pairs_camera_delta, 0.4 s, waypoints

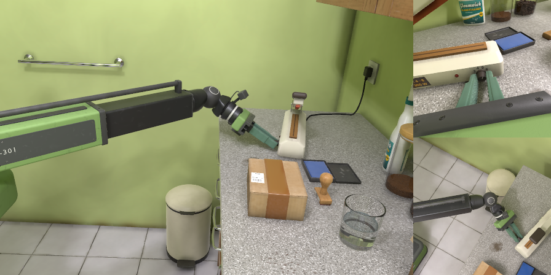R 218 17 1144, 81 59 -3, -26 30 -92, 19. Camera 940, 4 -91 -41

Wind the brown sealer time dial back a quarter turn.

position x=+1 y=+1 z=+2 rotation rx=+27.3 ry=+2.7 rz=-4.0 grip=-19
